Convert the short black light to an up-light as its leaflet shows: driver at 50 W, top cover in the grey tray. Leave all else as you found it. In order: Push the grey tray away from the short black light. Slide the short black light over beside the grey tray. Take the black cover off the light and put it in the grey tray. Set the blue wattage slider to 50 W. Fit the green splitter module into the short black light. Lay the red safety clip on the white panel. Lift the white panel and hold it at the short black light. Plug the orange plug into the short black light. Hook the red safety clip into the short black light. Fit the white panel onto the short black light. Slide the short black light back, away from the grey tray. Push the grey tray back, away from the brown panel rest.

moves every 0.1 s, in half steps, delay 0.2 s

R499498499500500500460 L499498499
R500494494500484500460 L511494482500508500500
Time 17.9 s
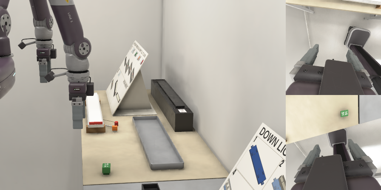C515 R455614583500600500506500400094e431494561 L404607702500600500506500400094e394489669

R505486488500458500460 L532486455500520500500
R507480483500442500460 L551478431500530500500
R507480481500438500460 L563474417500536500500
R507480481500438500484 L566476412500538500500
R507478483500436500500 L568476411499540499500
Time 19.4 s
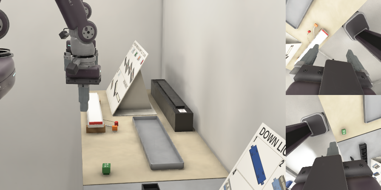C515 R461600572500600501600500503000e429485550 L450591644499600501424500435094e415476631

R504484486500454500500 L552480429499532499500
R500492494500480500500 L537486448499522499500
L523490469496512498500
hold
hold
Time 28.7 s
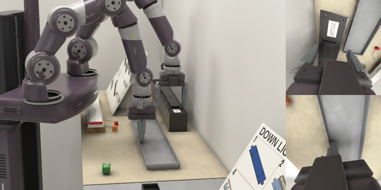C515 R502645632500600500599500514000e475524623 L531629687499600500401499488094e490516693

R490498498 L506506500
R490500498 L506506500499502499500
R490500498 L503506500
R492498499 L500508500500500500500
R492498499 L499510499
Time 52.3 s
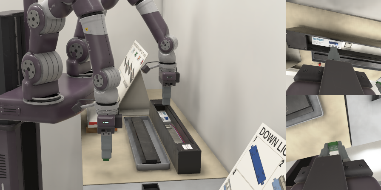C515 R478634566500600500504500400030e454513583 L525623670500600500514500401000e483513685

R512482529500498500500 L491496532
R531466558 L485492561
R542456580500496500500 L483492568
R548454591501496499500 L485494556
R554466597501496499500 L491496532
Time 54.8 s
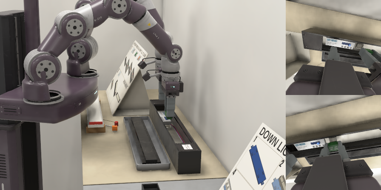C515 R528628654500600500514500401030e478527631 L522622684500600500514500401000e480510692

hold
hold
R497498497 L497498497
hold
L497498497
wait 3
R496500501
R494502502
R494506502
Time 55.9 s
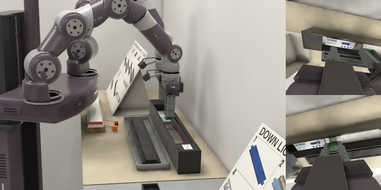C515 R528628653500600500514500401030e478527631 L522622684500600500514500401000e480510692

R496508501
R499508499
R499508499
R499508499
R497508500
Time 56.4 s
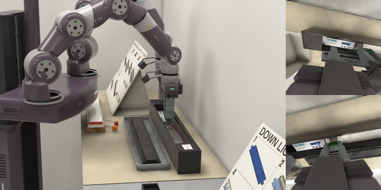C515 R527631654500600500514500401030e479528632 L522622684500600500514500401000e480510692

R497508500
R499508499
R499510499
R497510500
R497508500
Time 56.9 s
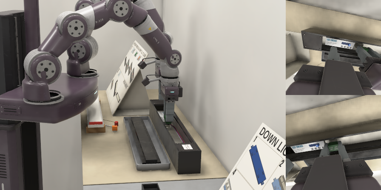C515 R527633654500600500514500401030e480530632 L522622684500600500514500401000e480510692

R499508499
R497508497
R497508497
R496510498
R496512498
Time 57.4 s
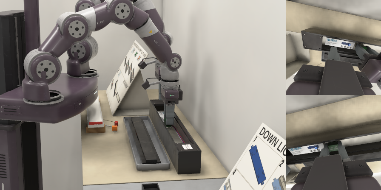C515 R527636654500600500514500401030e481531633 L522622684500600500514500401000e480510692

R496514498
R496516498
hold
R496510498
hold
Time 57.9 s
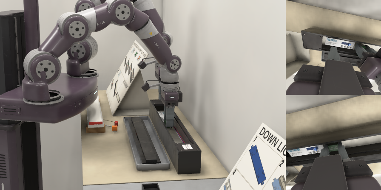C515 R527638654500600500514500401030e481533633 L522622684500600500514500401000e480510692

hold
R496504498
R497498497499500501515
R497498497499500501509
hold
R497496500
hold
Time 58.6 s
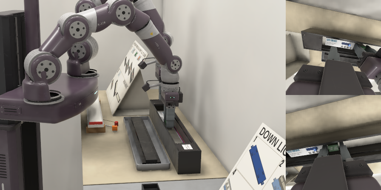C515 R527638654500600500514500401039e481533633 L522622684500600500514500401000e480510692

hold
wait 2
R499492499
R499462499
R496432498
R496428498
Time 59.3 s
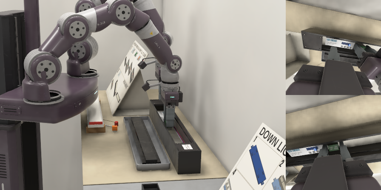C515 R527637654500600500514500401039e481532633 L522622684500600500514500401000e480510692

R497438500
R499464499
R499488499
R499498499
hold
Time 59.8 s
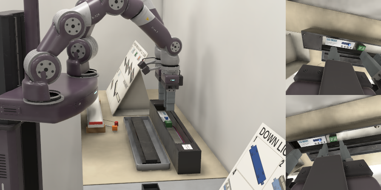C515 R527622654500600500514500401039e476524631 L522622684500600500514500401000e480510692

hold
B493498505
B481493514
B469488524
B458484532
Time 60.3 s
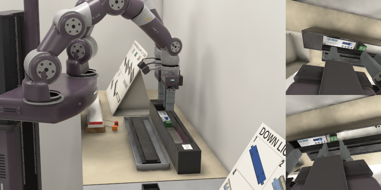C515 R526623655499600500515500401039e475524631 L521623685499600500515500401000e478510692

B450480538
B446478541
B445478542
B447479541
B452481537
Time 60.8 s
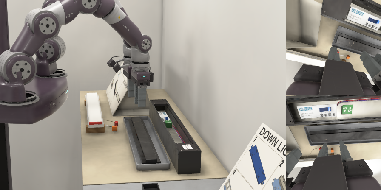C515 R497622664500600499528499404039e453524633 L488622693500600500528500404000e448510695

B462485530
B472489522
B485494512
hold
hold
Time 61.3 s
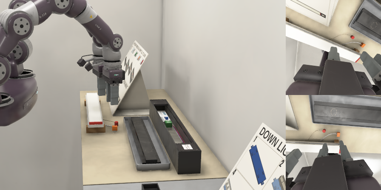C515 R473622669500600500539499408039e431524633 L460622696500600500539500408000e419510694

hold
hold
hold
L490502504500528500540
L489508512500558500540
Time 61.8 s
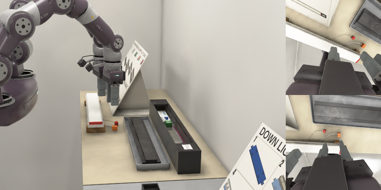C515 R474622669500600499539500408039e430524633 L461622697500600500539500408000e418510693

L488510516500568500540
L486510515500568500535
L485508513500568500500
L484508512500568500500
L485508513500568500500
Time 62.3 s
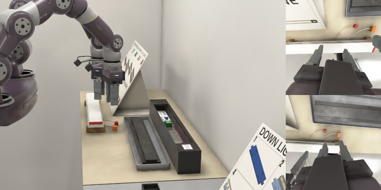C515 R474622669500600499539500408039e430524633 L458625700500600500486500401066e418511695

R500502500500502500492 L486510515500568500500
R503518513500510500500 L486510515500566500500
R505534527500518500500 L485508513501566499500
R506544537501524499500 L485508513501568499500
R508546539501526499500 L485508513500568500500
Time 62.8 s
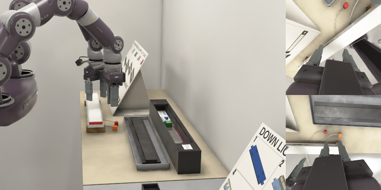C515 R474625671499600499534500406031e431526634 L454628705500600500429500430066e418511698

R505540533501522499500 L486508515500566500500
R504530523501516499500 L487508512500558500500
R502514511501510499500 L491504505500536500500
R500504503 L496500501500516500500
hold
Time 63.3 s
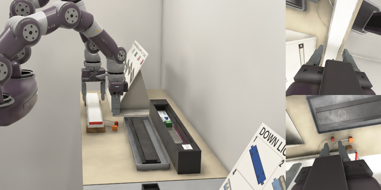C515 R476636680499600499515499401031e435537642 L451630709500600500402500481066e418512700

R499498499501500499500
hold
hold
R497520497
R496538498
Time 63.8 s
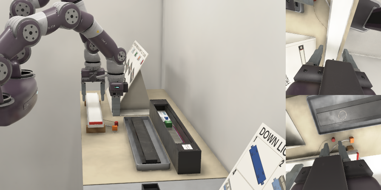C515 R476636680500600500514500401031e435537642 L451630709500600499401500485066e418512701

R497542500
R499532499
R499520499
R499508499
hold
